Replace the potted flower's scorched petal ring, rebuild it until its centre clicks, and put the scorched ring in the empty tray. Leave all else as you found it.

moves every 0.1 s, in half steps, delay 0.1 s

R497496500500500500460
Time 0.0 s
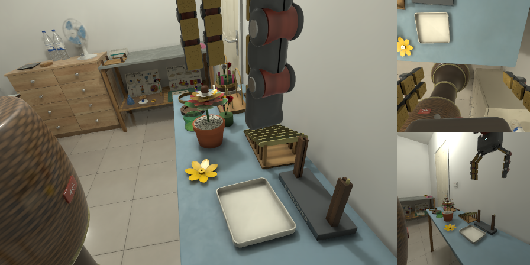C532 R505512294500600500523500403132e421381310

R496496514500500500460
R495498534500500500460
R494500562
R493500590500500500460
R492500607500500500460
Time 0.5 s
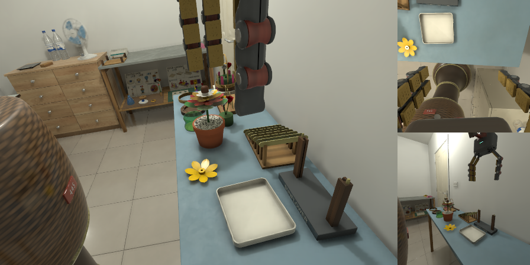C532 R504512305500600500523500403111e420381314

R491502616500500500460
R491506616501500499460
R491508616503500500460
R490508614503500500460
R493508614503500500461
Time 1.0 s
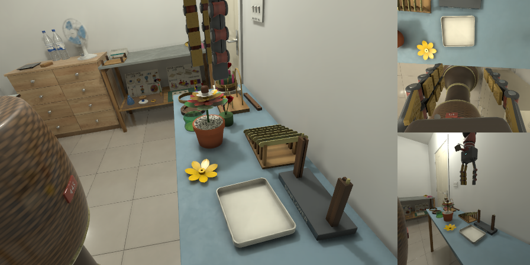C532 R503515335500600499523499403066e420381324

R493510614
R493514614
R491516613
R493516612
R493518612
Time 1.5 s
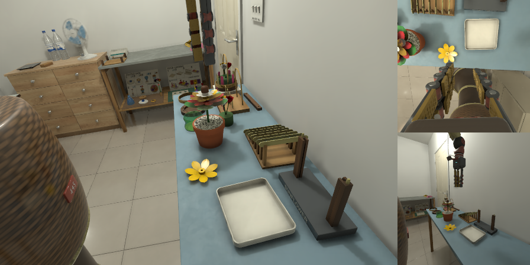C532 R501519364500600499523499403036e424384335

R494520610
R493524609
R494526610
R494530610
R495534607
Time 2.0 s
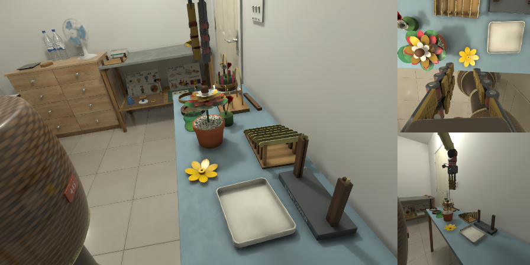C532 R499526394500600499523499403036e430391350

R493540603
R494546600
R495558590
R495568575
R496566549
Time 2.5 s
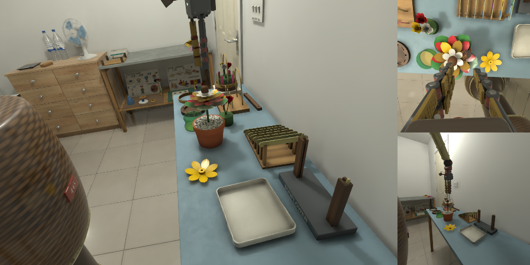C532 R498540418500600499523499403036e436403366

R498552521
R500528503
R499510496
hold
hold
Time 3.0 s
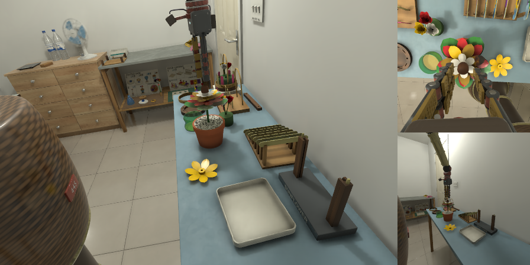C532 R497548422500600500523500403036e438407370

hold
hold
R499496496
R497494494
R497492494
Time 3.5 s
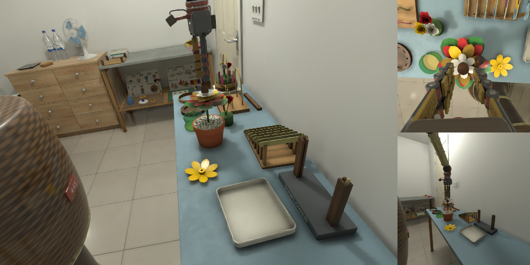C532 R497548422500600500523500403036e439408370

hold
hold
hold
R496512498
R494528500
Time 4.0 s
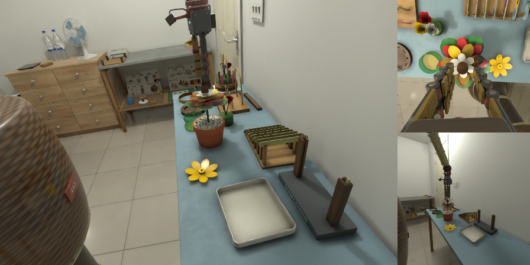C532 R497548422500600500523500403036e439408370

R493542498
R497542500
R496534498
R497522497
R497508497
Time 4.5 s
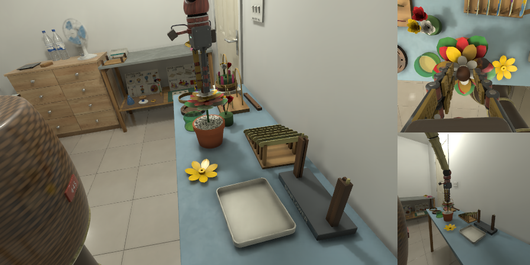C532 R497558422500600500523500403036e441413373

hold
hold
hold
R499496499500498500480
hold
R499496499500500500500
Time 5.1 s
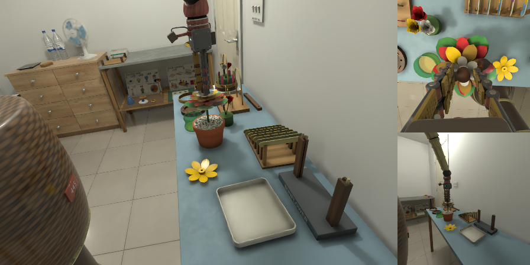C532 R497559422500600500524500403036e442413373

hold
hold
hold
hold
hold
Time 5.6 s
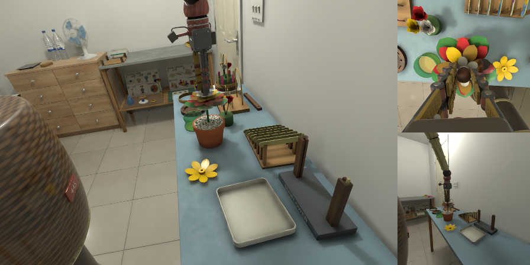C532 R497559422500600500523500403024e442414373

hold
R497492497
R497488497
R497482497
R497476497
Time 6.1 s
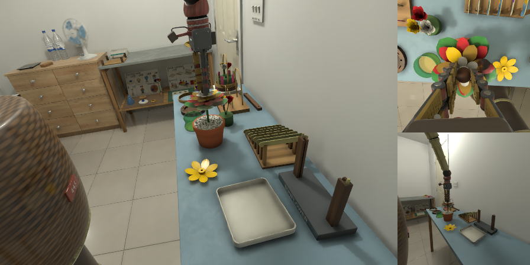C532 R497559422500600500523500403024e441413373

R499470496
R499478496
R501484499
hold
hold
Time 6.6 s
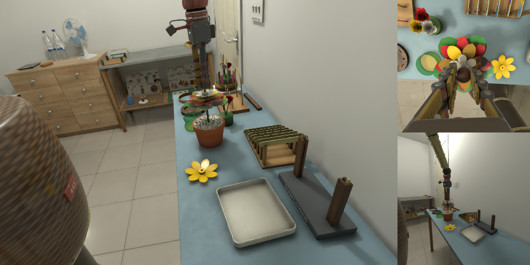C532 R497554422500600500523500403024e440411372

hold
hold
hold
R496496496
hold
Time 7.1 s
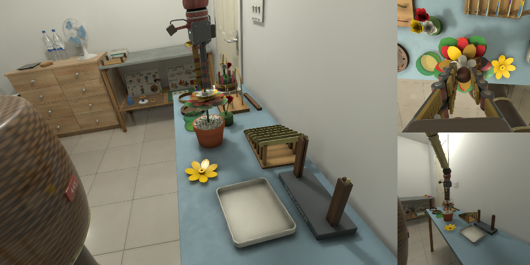C532 R497554422500600500523500403024e440411371

R497496497
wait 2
R500478494
R505460488
R520442468
R532444446
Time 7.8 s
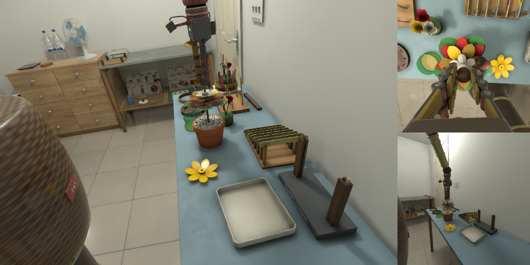C532 R497549420500600500523500403024e439407368

R549460429
R556488419
R558522421
R550550428
R540572440
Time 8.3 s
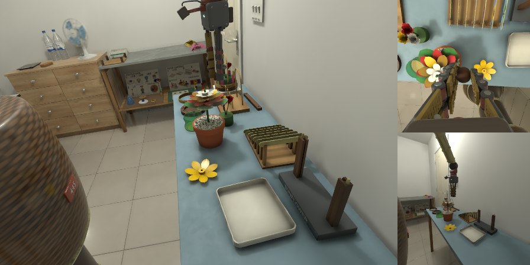C532 R511546402499600501523501403024e446408359

R532584449
R525592459
R519598467
R514602474
R511604479
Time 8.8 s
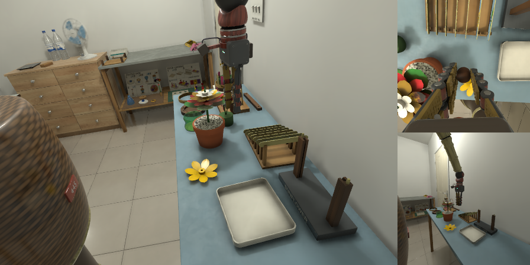C532 R519570392499600500523500403024e459423359

R508604485500500497500
R503604489
R500604492
R500600494
R499584496
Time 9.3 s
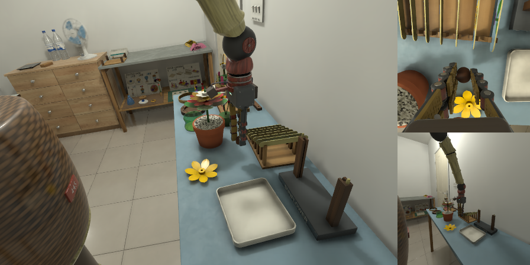C532 R521597389499600499523500403024e468444362

R499564499
R497540500
R497524500
R499508499
R497502497
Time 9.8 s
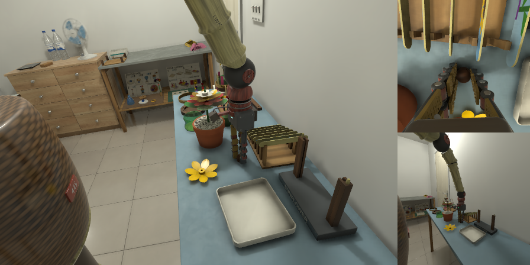C532 R521610389500600500523500403024e470452363

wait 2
R499496499
hold
R500496500
hold
R500496500
hold
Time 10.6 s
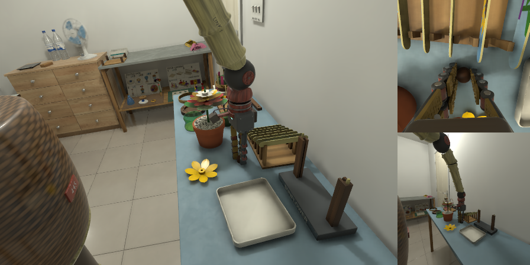C532 R521611389500600500523500403024e470453363

hold
R497496497500500500510
R497496497500500500509
hold
hold
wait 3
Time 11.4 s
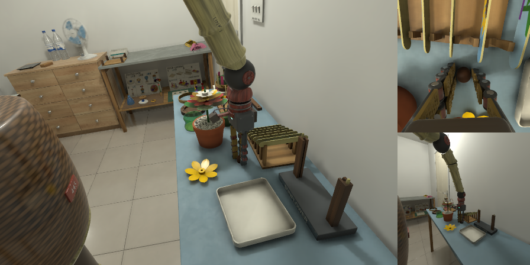C532 R521611389500600500523500403033e470453363

hold
R499494499
R499478499
R499458499
R499432499
R496414498
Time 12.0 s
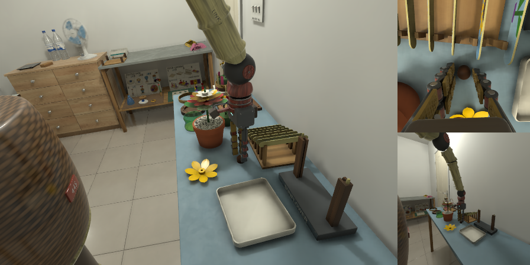C532 R521604389500600500523500403033e468447362

R496398504
R491390508
R488386514
R485386519
R480390526
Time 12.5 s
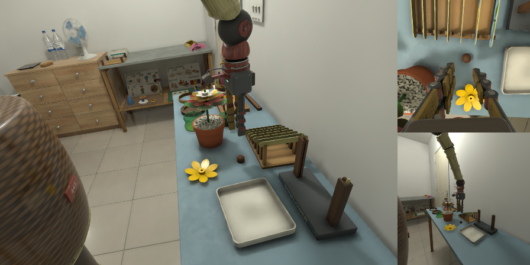C532 R519580391501600500523500403033e462430361

R474394531
R467400541
R459404550
R453416561
R447430570
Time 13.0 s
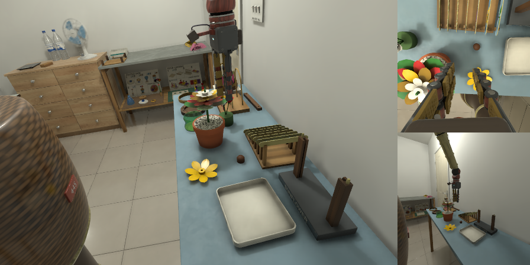C532 R510552403501600500523500403033e446410362

R442456576
R441478578
R449510563
R464532546
R479550522
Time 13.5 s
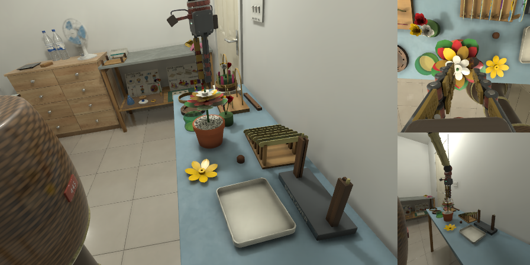C532 R497550421500600499523499403033e439409370

R491554505
R497544497
R499528496
R499510499
hold
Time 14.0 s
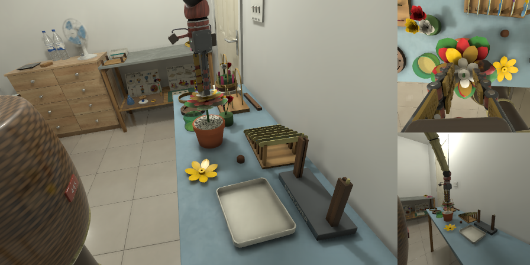C532 R497560422500600500523500403033e442415373

hold
hold
hold
R497498497500500500490
R497498497500500500490
R497498497500500500490
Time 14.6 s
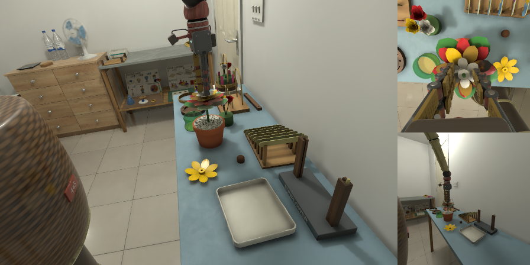C532 R497560422500600500523500403033e442415373

hold
hold
R497498497500500500490
R499496496500500500489
hold
R499496499
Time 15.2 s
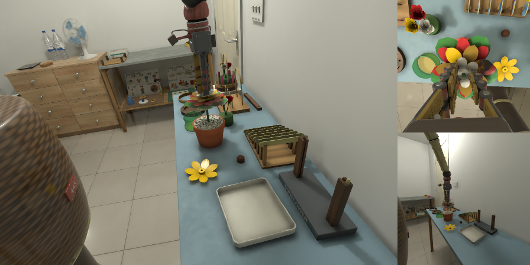C532 R496561422500600500523500403020e442415373

hold
R499496499500500500492
hold
R499496499500500500504
hold
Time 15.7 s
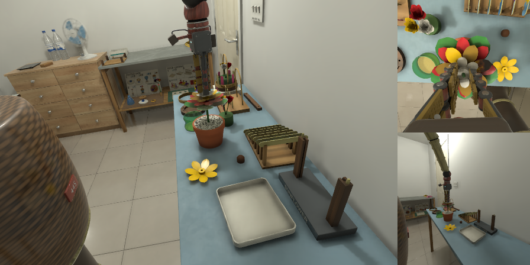C532 R496561422500600499523499403020e442415374

hold
hold
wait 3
R499476499
R499454496
R500436492
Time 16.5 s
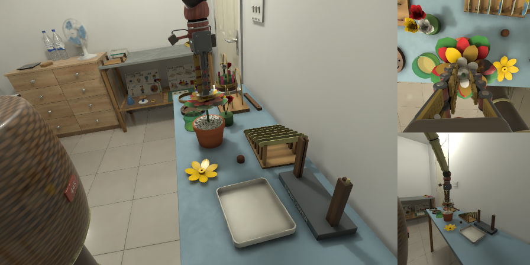C532 R496558422500600499523499403020e441413372

R504436483
R512450454500500500500
R523470428
R529498404
R532522395
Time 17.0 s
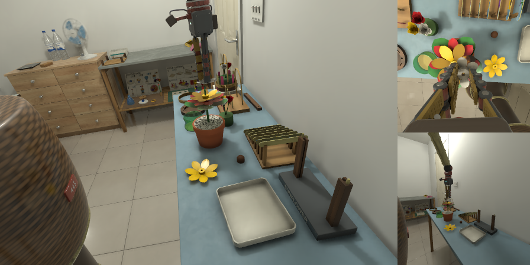C532 R500547412500600500523500403020e440405363

R532544395
R532556404
R527570414
R522580420
R521588430
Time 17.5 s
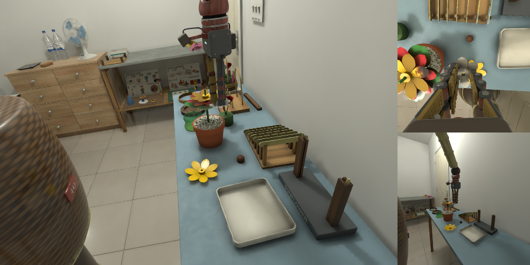C532 R509561388499600500523500403020e451413355

R519596437
R515602448
R511608458
R506610471
R502610479
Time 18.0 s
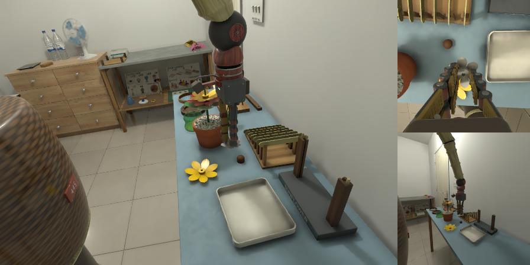C532 R514588374499600500523500403020e464431353

R499596487
R500576494
R499550499
R499530499
R499512499
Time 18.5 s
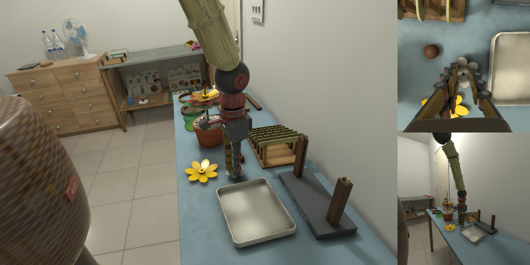C532 R514608372500600499523499403020e470446354

R499502499
hold
hold
R499496499500500500511
hold
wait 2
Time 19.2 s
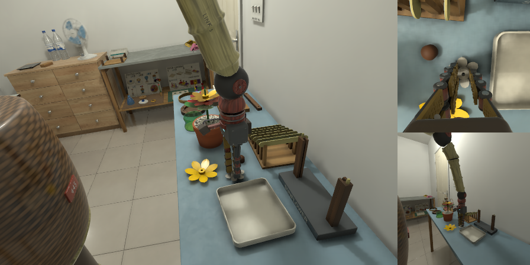C532 R514610372500600499523499403020e470446354

hold
hold
hold
hold
R499486499
